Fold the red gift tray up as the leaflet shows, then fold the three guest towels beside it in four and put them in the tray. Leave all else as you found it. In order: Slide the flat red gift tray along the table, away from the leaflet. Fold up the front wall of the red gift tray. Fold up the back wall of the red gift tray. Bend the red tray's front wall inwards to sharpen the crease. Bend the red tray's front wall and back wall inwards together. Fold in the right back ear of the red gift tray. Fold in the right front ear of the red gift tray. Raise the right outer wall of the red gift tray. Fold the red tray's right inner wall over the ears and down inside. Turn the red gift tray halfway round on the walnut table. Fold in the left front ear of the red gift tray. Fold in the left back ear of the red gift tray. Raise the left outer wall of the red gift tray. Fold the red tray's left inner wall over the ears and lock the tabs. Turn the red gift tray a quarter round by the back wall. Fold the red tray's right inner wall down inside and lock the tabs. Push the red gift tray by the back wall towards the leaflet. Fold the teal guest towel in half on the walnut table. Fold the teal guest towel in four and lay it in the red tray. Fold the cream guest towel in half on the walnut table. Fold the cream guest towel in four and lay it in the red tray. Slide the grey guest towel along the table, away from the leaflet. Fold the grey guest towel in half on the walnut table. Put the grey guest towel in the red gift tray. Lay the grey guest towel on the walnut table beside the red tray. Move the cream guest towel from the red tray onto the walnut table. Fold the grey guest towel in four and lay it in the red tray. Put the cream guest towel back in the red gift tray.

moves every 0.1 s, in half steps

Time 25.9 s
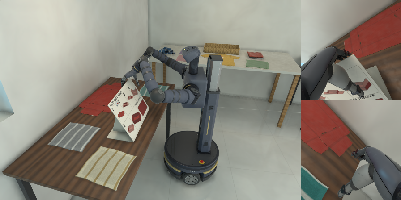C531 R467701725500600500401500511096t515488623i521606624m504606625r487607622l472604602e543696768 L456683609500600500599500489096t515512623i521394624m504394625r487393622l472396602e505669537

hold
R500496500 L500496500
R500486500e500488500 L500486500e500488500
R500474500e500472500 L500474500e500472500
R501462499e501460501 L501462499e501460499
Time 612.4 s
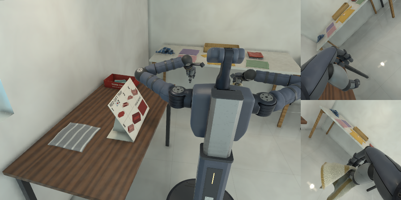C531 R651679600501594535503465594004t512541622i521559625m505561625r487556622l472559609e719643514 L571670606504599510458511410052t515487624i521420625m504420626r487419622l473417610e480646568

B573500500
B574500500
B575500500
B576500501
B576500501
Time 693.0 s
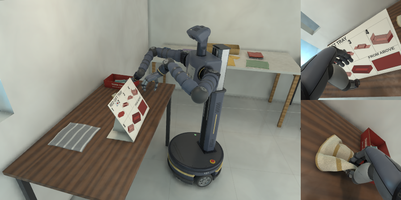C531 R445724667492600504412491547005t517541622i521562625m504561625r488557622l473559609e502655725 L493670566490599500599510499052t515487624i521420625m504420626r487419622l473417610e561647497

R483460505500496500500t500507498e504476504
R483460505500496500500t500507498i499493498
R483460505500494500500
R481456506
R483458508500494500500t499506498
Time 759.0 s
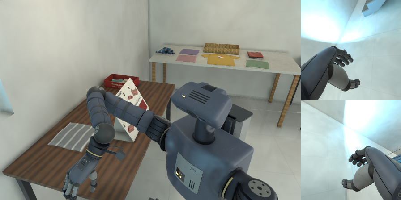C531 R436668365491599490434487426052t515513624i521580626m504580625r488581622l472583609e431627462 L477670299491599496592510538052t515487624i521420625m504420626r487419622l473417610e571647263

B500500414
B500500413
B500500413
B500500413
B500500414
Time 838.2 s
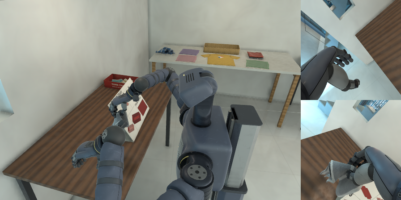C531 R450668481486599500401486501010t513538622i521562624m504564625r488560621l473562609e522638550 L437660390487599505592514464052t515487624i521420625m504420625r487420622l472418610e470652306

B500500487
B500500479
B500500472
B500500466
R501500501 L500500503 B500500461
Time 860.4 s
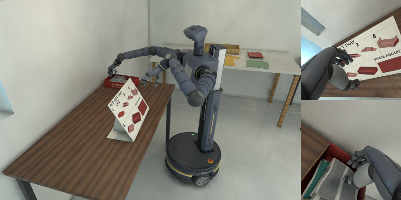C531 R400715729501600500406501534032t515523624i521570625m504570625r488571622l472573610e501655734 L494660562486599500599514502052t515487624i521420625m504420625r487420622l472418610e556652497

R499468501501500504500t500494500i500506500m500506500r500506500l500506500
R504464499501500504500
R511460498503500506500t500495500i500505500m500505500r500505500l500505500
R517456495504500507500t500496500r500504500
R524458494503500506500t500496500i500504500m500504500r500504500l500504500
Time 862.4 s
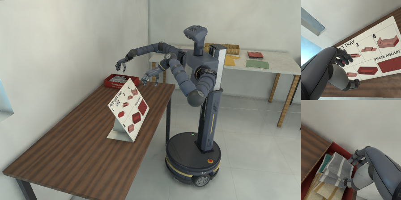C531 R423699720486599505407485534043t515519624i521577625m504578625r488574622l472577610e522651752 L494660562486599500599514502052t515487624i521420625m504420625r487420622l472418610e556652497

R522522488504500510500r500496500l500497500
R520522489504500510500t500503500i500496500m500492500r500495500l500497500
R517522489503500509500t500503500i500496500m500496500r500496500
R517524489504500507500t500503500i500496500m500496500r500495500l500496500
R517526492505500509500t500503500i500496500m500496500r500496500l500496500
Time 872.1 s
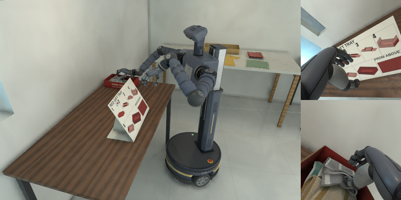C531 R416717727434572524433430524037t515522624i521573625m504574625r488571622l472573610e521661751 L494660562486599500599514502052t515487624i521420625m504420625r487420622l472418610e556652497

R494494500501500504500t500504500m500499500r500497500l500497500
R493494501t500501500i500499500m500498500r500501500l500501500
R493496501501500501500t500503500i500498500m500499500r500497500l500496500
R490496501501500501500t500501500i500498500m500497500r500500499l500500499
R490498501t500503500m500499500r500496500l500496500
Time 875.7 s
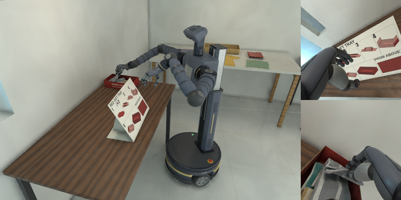C531 R413710727456588516417453530002t515537626i522555627m505553627r488548622l473549610e522655751 L494660562486599500599514502052t515487624i521420625m504420625r487420622l472418610e556652497

hold
hold
hold
R486488505499500496500
R471474507496500490500
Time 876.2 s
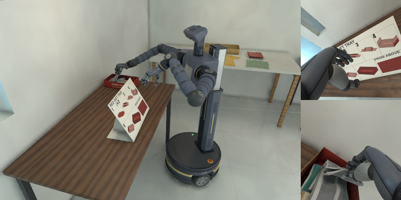C531 R411708728458589515416455530002t515537626i522555627m505553627r488548622l473549610e521655751 L494660562486599500599514502052t515487624i521420625m504420625r487420622l472418610e556652497

R469466507495500488500e481480485
R473466506496500490500e482476487
R480464505496500490500e483480488
R486462502496500490500
R493460501496500490500
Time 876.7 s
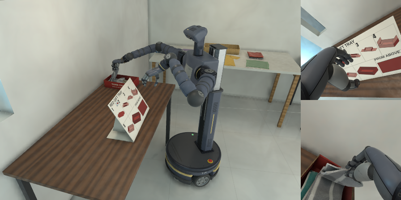C531 R405698729467594512412465532002t515537626i522555627m505552627r488548622l473549610e517650748 L494660562486599500599514502052t515487624i521420625m504420625r487420622l472418610e556652497

R499460499498500489500
R503458497496500487500
R504452496495500488500
R506452497496500490500m500493497
R506454497498500489500
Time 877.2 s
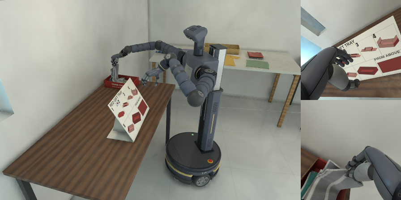C531 R406687728477597508409475533002t515537626i522555627m504552627r488548622l473549610e516646747 L494660562486599500599514502052t515487624i521420625m504420625r487420622l472418610e556652497

R509458495496500490500
R512462495497500491500
R516464494497500494500
R520464492497500494500
R524466491497500494500
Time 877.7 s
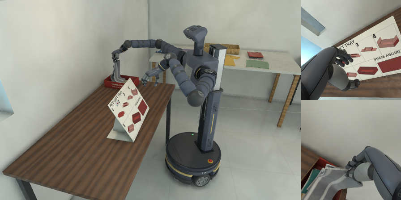C531 R411677726484598506407483533002t515537626i521554627m504552627r488548622l473549610e516643746 L494660562486599500599514502052t515487624i521420625m504420625r487420622l472418610e556652497

R526468490497500494500
R527470491500500494500
R527472491500500494500e508484503
R524474491497500494500
R521474494
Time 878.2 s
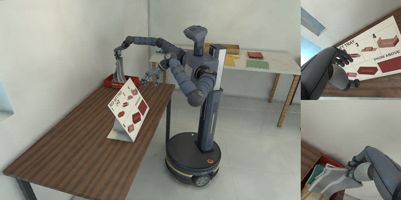C531 R418669724488599504407487533002t515537626i521554627m504552627r488548622l473549610e518640748 L494660562486599500599514502052t515487624i521420625m504420625r487420622l472418610e556652497

R519476494499500496500
R516478494499500496500
R516478494
R516478494500500497500
R514480495499500496500
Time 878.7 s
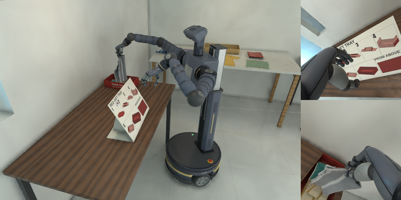C531 R422663722491600504406490534002t515537626i521554627m504552627r488548622l473549610e519639748 L494660562486599500599514502052t515487624i521420625m504420625r487420622l472418610e556652497

R512482495
R509490497
R504496499
hold
hold
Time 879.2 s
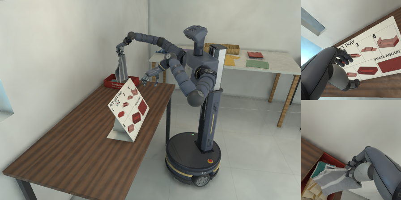C531 R424662722492600503406491534002t515536626i521554627m504552627r488548622l473549610e520639748 L494660562486599500599514502052t515487624i521420625m504420625r487420622l472418610e556652497

hold
hold
hold
hold
hold
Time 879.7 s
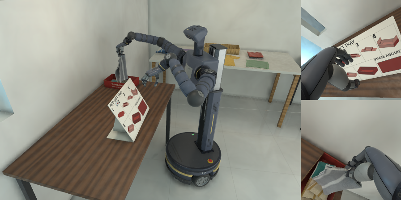C531 R424662722492600503406491534002t515536626i521554627m504552627r488548622l473549610e520638748 L494660562486599500599514502052t515487624i521420625m504420625r487420622l472418610e556652497

hold
hold
hold
hold
hold
hold
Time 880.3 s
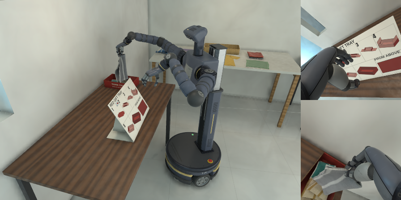C531 R424662722492600503406491534002t515536626i521554627m504552627r488548622l473549610e520638748 L494660562486599500599514502052t515487624i521420625m504420625r487420622l472418610e556652497

hold
hold
hold
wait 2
R501498499
R509492497500492500500
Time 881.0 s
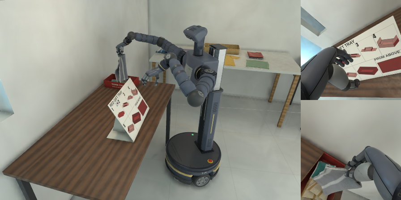C531 R424662722492600503406491534002t515536626i521554627m504552627r488548622l473549610e520638748 L494660562486599500599514502052t515487624i521420625m504420625r487420622l472418610e556652497

R514486495500484500500
R519486494500482500500
R519490494500482500500t501522492
R519496494500482500500
R517502495499484501500
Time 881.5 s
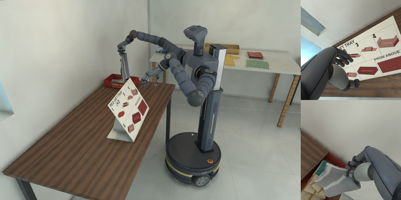C531 R428659720491600502402491519001t515537626i521554627m504552626r488548622l473549610e523640751 L494660562486599500599514502052t515487624i521420625m504420625r487420622l472418610e556652497

R516508494499486501500
R514510495501488501500
R506514497500492503500
R497516500500496503500
R490522504500500503500
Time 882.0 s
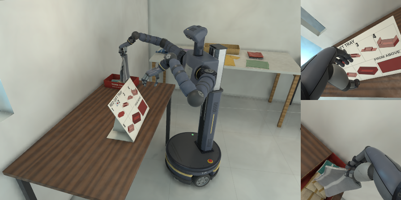C531 R430662719489599501401489510001t516537626i521554627m504552626r488548622l473549610e527643754 L494660562486599500599514502052t515487624i521420625m504420625r487420622l472418610e556652497

R483522505501502504500
R481522506501502504500
R480520505501502504500
R477518508501504504500
R476518509501506504500
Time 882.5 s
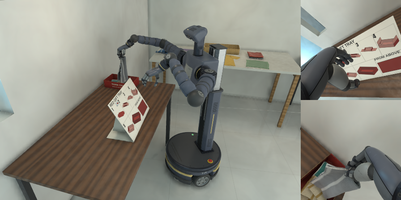C531 R425668721485599502402485512001t516537626i521554627m504552626r488548622l473549610e526644753 L494660562486599500599514502052t515487624i521420625m504420625r487420622l472418610e556652497

R473516509500508506500
R470516509500508506500
R470516509501508504500
R470514509501506504500
R473512509501506504500e485490490
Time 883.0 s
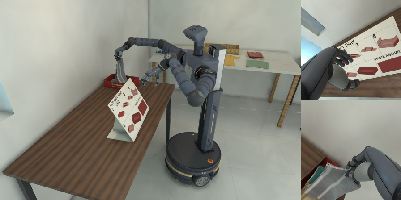C531 R417672723481598504403481518001t516537626i521555627m504552626r488548622l473549610e522644751 L494660562486599500599514502052t515487624i521420625m504420625r487420622l472418610e556652497

R473512509500508506500
R474510508500508506500
R476512509501506504500
R476510506503506503500
R477510508501508504500
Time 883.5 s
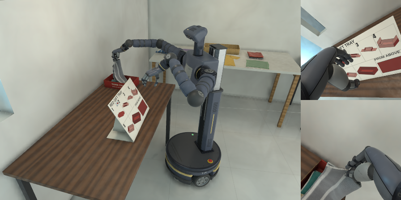C531 R410675726478597506406477524001t515537626i521555627m504552627r488548622l473549610e518643748 L494660562486599500599514502052t515487624i521420625m504420625r487420622l472418610e556652497

R477510508501508504500
R477510508501506504500
R477508508501506504500
R477508508501506504500
R479508506501508504500
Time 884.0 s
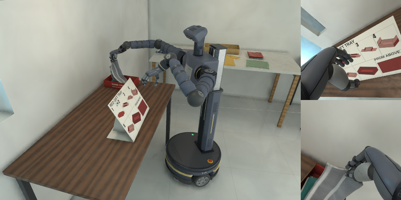C531 R403678728475596508408474529001t515537626i521555627m504552627r488548622l473549610e514643745 L494660562486599500599514502052t515487624i521420625m504420625r487420622l472418610e556652497

R481506506
R488504505501504501500
hold
hold
R501498499
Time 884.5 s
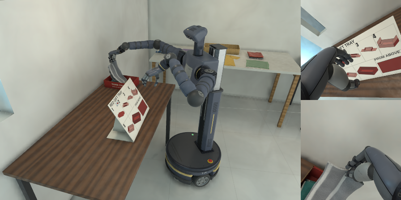C531 R400679729474596510410472532001t515537626i521555627m504552627r488548622l473549610e512643743 L494660562486599500599514502052t515487624i521420625m504420625r487420622l472418610e556652497

hold
hold
hold
R500498497
hold
R500498500
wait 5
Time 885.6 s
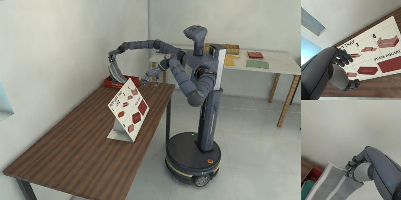C531 R400679729474596510410472532001t515537626i521555627m504552627r488548622l473549610e512643743 L494660562486599500599514502052t515487624i521420625m504420625r487420622l472418610e556652497

R493498501500500503500
R489494502
R487492504501500504500
R487492504503500506500
R487494504503500506500
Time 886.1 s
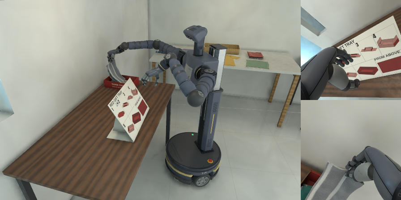C531 R397677730470595511411469532001t515537626i521555627m504552627r488548622l473549610e511643742 L494660562486599500599514502052t515487624i521420625m504420625r487420622l472418610e556652497

R487494504501500504500
R487494504501500504500
R487494504501500504500
R490496504501500504500
R491496503501500504500
